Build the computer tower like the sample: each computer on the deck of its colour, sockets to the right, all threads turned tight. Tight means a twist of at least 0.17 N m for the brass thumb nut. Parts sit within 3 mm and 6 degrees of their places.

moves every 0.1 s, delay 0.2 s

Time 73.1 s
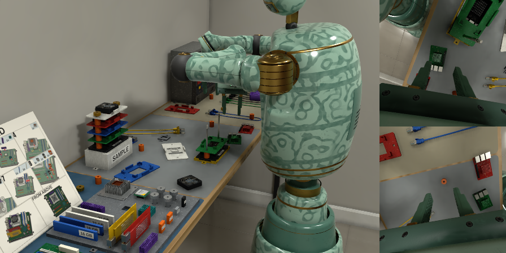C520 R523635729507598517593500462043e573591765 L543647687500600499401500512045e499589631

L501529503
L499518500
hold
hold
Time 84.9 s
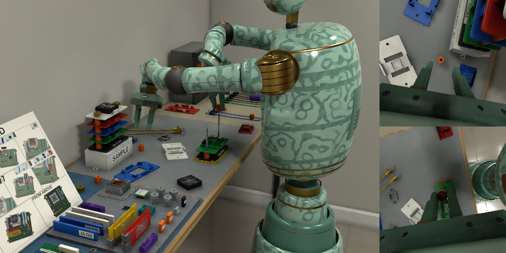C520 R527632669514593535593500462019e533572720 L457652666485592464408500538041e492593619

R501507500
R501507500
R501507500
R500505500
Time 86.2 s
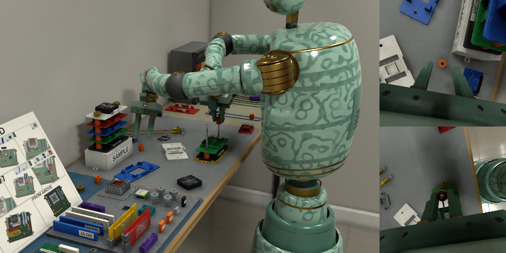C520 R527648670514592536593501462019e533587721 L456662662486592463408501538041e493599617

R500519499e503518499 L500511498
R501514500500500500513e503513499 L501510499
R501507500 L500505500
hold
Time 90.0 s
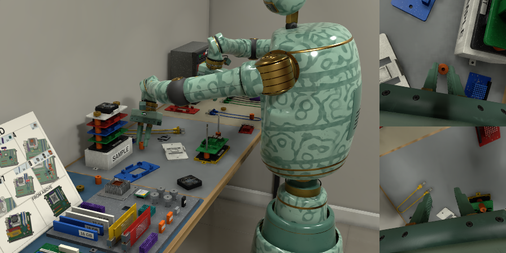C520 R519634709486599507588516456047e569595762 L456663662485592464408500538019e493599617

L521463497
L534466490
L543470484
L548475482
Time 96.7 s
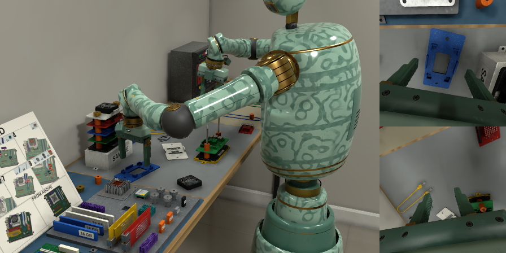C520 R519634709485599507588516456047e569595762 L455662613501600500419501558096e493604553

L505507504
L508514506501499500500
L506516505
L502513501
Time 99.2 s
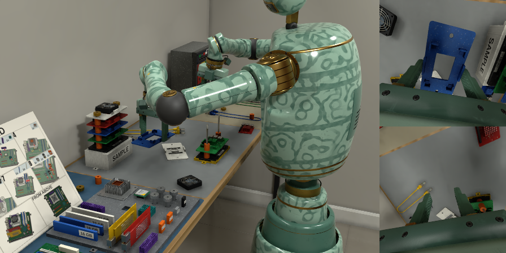C520 R519634709486599508588516456047e569595762 L475643629499600500414499550075e488593559

L543479532500494500500e490482534
L543484532500495499500
L542490531500495499500
L538495528500495500500
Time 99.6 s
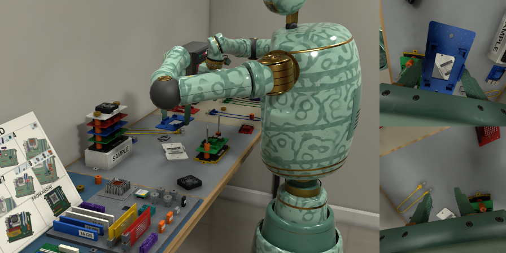C520 R519634709486599508588516456047e569594762 L493634642499600500410499543075e483586574

L530498522500497500500
L516500512
L506500504
hold
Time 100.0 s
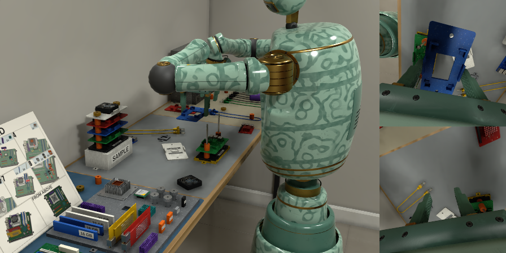C520 R519634709486599507588516456047e569595762 L507632653499600499407499538075e483582586

hold
L502499500500499500500
L512501501
L523502503
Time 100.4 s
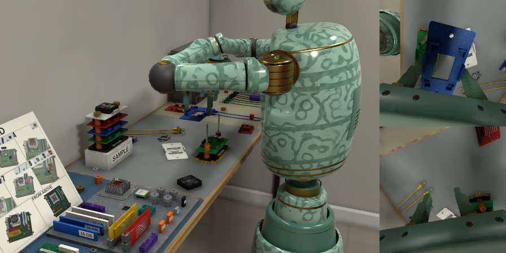C520 R519634709485599507588516456047e569595762 L508632653499600500407500538075e483582587

L529503504501500500500
L528504503
L521505502
L513506501
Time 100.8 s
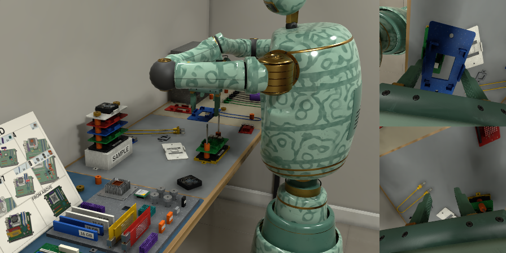C520 R519634709486599507588516456047e569595762 L517633655499600500407499537075e483581592

L506507500
L502507500
L500507500
L500507500
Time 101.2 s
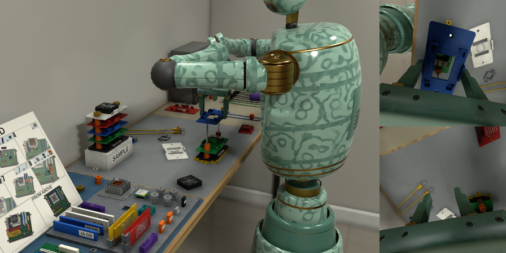C520 R519634709486599507588516456047e569595762 L522636655500600500407499537075e483583594

hold
hold
hold
L501514500
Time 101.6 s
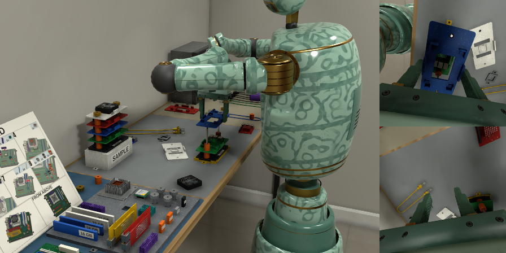C520 R519634709486599507588516456047e569595762 L522639655500600500407500537075e483584594

L500527500
L500532500
L500529500500500501500
L501523499e504522498
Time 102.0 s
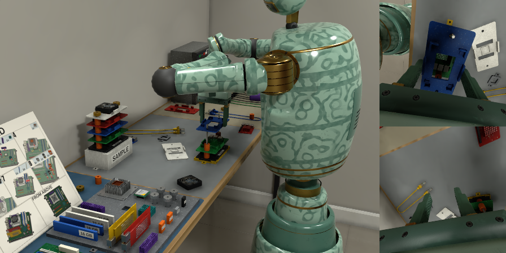C520 R519634709486599507588516456047e569595762 L522646655500600500407500537075e484592594

L501516499500500501513
L500508500
hold
hold
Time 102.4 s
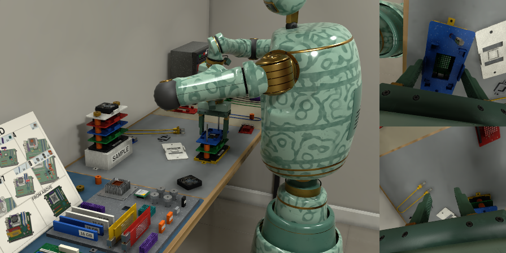C520 R519634709485599507588516456047e569595762 L522655655499600500407499537088e486598594

hold
hold
R483504499 L500483499
R465509498499500500500 L500467499
R454513497 L500458499
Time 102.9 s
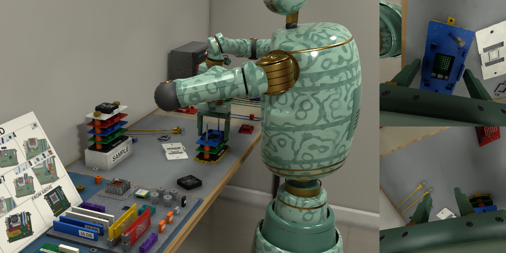C520 R518634709485599508588516456047e567595761 L522655655499600500407499537088e485596594

R449514497e474518475 L500458498
R447514497e473518471 L496463489
R447515497e473516468 L492472478
R446515496 L489484472
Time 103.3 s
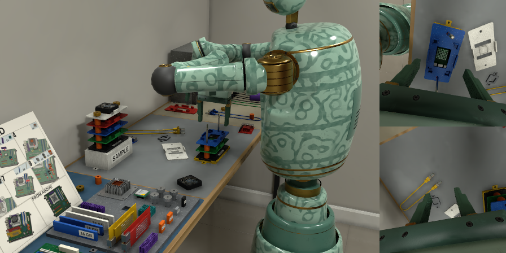C520 R498640709487599507589515456047e556602751 L521637655498600500407498537088e483581593

R446515496 L490495474500499499500
R446515497500500502500 L494500484
R449513497 L498501495500500500500
R457511498
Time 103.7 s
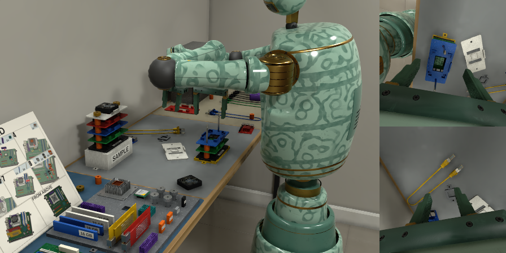C520 R475647708487599507589514456047e544605735 L517632644499600501407499536088e483579581

R467508498
R481504499 L501499500
hold
R499499500
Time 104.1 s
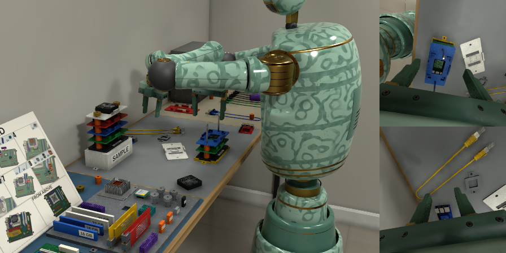C520 R459652707487599507589515456047e536602721 L517632644499600501407499537088e483579580

hold
B500501500
B502509500
B506523501
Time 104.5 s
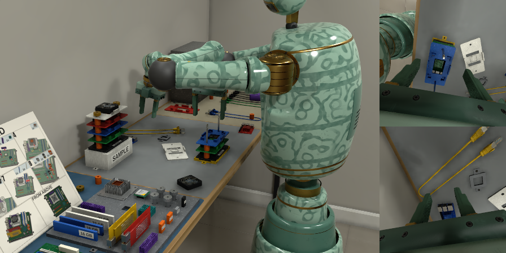C520 R458652707486599507588516456047e536602721 L517632644499600501407499537088e482578580

B510538501
B512547502
B512550502
B511546502
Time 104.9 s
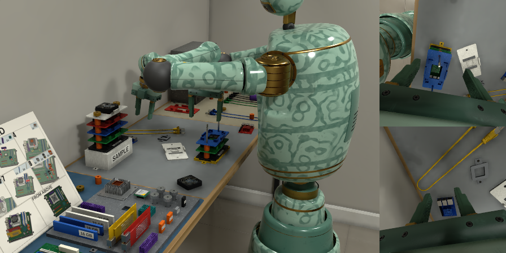C520 R451652698486599507589516456047e527602709 L510632634499600500407499536088e474578568

B509536501
B506521500
hold
hold
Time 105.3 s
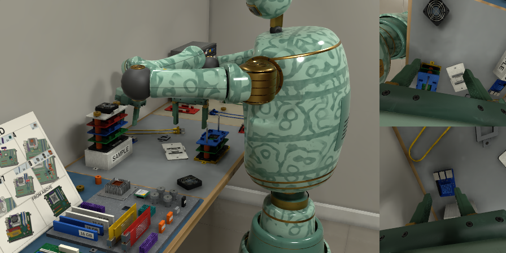C520 R440652681486599507589516457047e518602696 L499632618499600501407499536088e465579555

hold
hold
hold
hold
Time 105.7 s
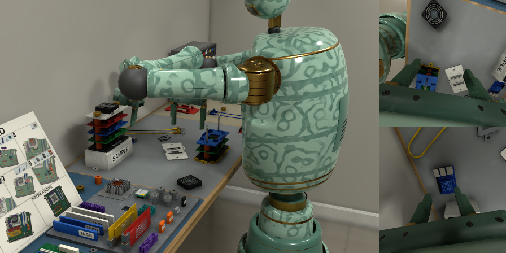C520 R440652682486599507589516457047e518602696 L499632619499600501407499536088e465579555

hold
hold
hold
R501513500
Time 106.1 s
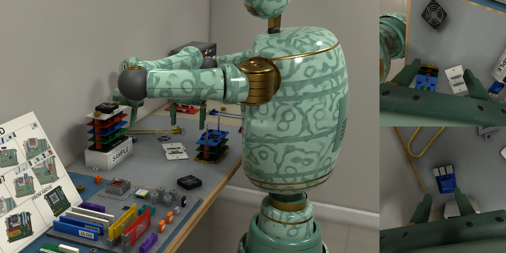C520 R440652682486599507589516457047e518602696 L499632619499600501407499536088e465578555

R501527501
R500532499500501500500
R499527497
R500519497
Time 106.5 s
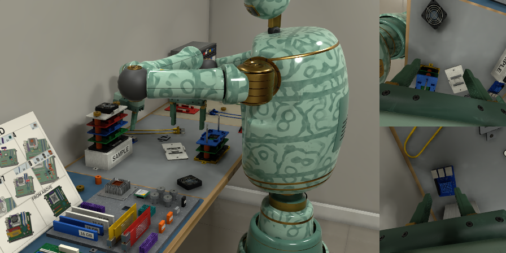C520 R440659682486599507589516457047e518605694 L499632619499600501407499536088e465579555

R500512498
R500511499
R500510499
hold
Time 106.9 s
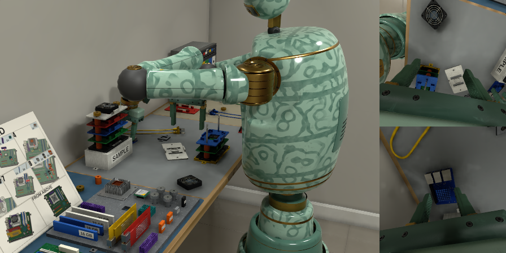C520 R439667681486599507588516456047e518607691 L499632619499600501407499536088e465578555

hold
R500499500
hold
hold
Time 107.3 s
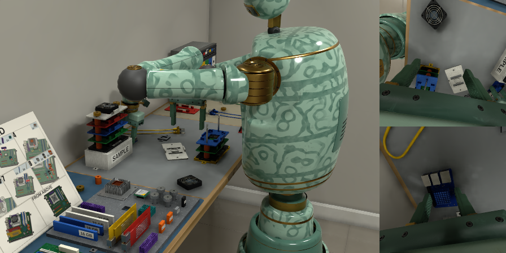C520 R439670681486599507588516456047e518608690 L499632619499600501407499536088e465578555

R501499500500500500475
hold
hold
hold
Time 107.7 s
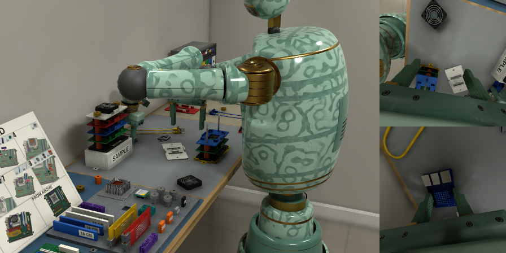C520 R439669681486599507588516456028e518608690 L499632619499600501407499536088e465579555

R500497500
R501485503
R503471505
R506464507
R509464506
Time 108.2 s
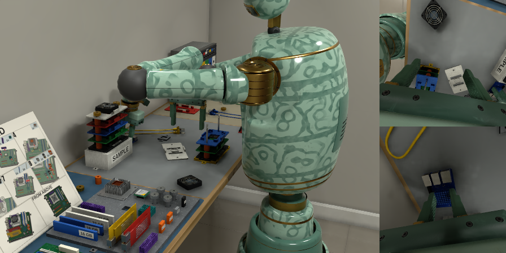C520 R440665682486599507588516456028e518606693 L499632619499600501407499536088e465579555

R521469501500499500500
R535475496e517503534
R545483492500498499500e521504536
R550489489
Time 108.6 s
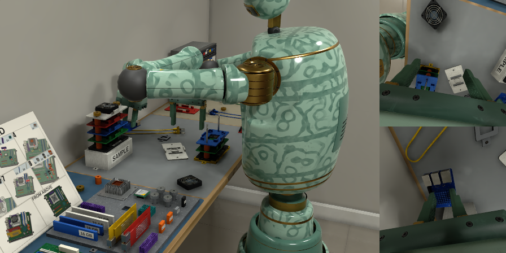C520 R446651683484599507588517457028e523606705 L499632619499600501407499536088e465579555

R552492488500498498500
R553492487
R553492488500499498500
R552493488500499498500
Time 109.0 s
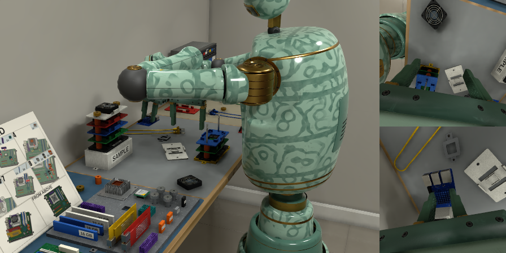C520 R466646678484598507590517459028e533607719 L499632619499600501407499536088e465579555

R552493488500498498500e515493518
R553492487
R551492488500499499500
R549492488500498499500
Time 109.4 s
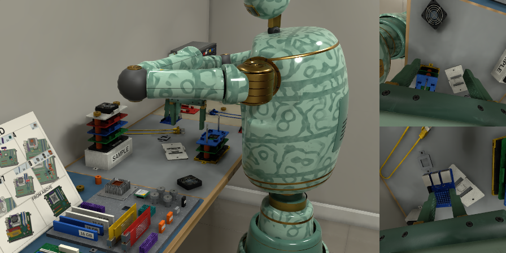C520 R488643673484599507590517461028e539603727 L499632619499600501407499536088e465579555

R543493490
R533495492e503493505
R518498495
R507500498
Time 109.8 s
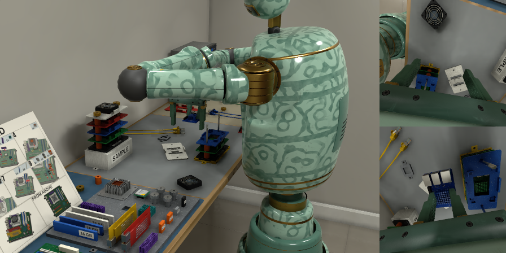C520 R507639668484598506591517463028e542598731 L499632619499600501407499536088e465579555

hold
hold
R501500497
R506503485
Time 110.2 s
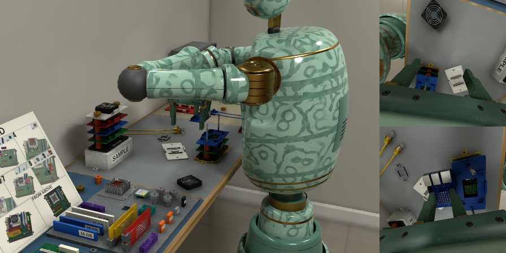C520 R510639668485599506591516462028e542598731 L499632619499600501407499536088e465578555

R512508473499500499500
R519510472
R523510478
R521511487
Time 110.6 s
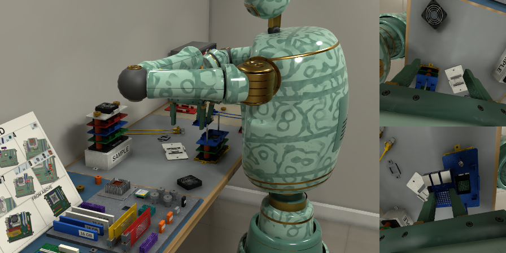C520 R514643659486599506591515462028e536599726 L499632619499600501407499536088e465578555

R518513492
R510513496
R503512498
R501511500
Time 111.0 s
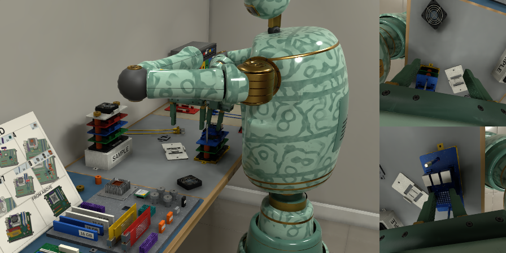C520 R521648655485599505591515462028e535602723 L499632619499600501407499536088e465578555

R500509500
R500505500
hold
hold
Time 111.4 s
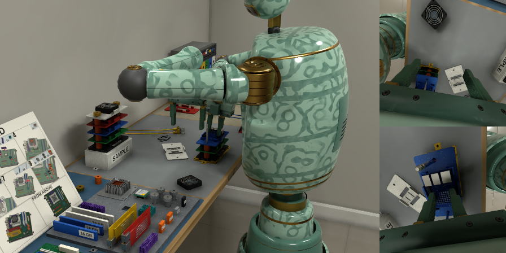C520 R521652655486599505591515462028e536606723 L499632619499600501407499536088e465578555

R501500500500500500510
hold
hold
hold
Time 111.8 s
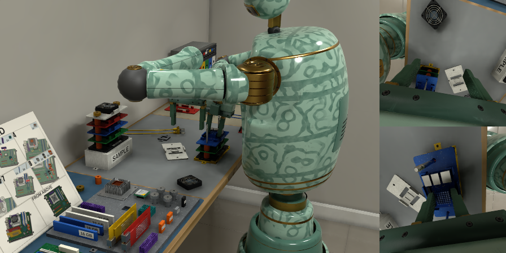C520 R522652655485599505591516462038e537606723 L499632619499600501407499536088e465579555

R500497500
R500483500
R500467500
R500456500e486458501
R500452502501499500500e489455500
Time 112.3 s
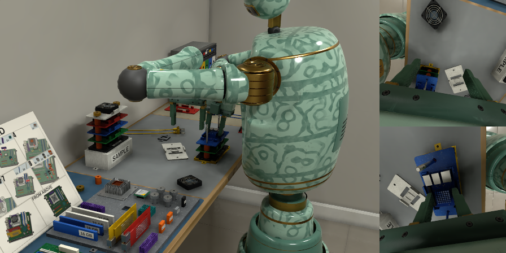C520 R521647655485599505591516462038e534598724 L499632619499600501407499536088e465578555

R498450507502497499500
R497449512502496499500
R496449515503495499500
R495448516503495499503e514457509 L500500502500501501495
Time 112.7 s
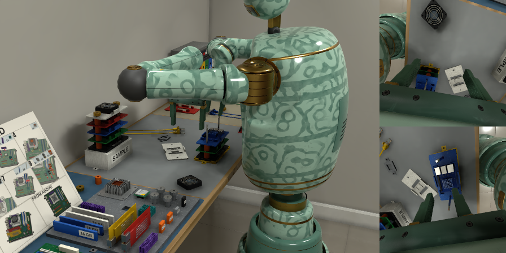C520 R521626657485599506592516465038e532578726 L499632619499600501407499536088e465579555

R494448516503495498500e515464508 L495503511499508503500
R493450519503494498500e519464507 L490507523497515506491
R491454525504493499500e528461511 L487509533496521509500
R489461532504493499500e534463511 L485510537496524510495
